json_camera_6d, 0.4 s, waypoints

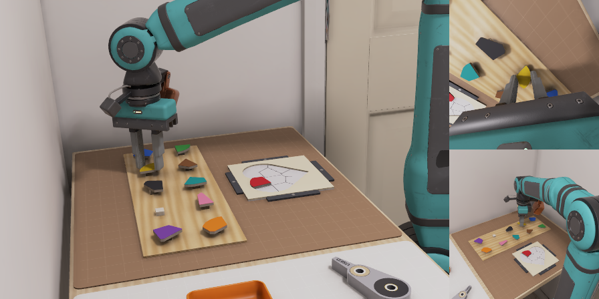R -141 24 1139, 5 93 36, -94 -8 34, 28. Camera 457, -5 -93 -36
{"arm": {"position": [-0.141, 0.024, 1.139], "rotation": [-0.347, 0.356, -0.868, -0.936, -0.079, 0.342], "gripper": 0.028}}

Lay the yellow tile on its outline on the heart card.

{"arm": {"position": [-0.089, -0.003, 1.131], "rotation": [-0.435, 0.347, -0.831, -0.899, -0.116, 0.422], "gripper": 0.025}}
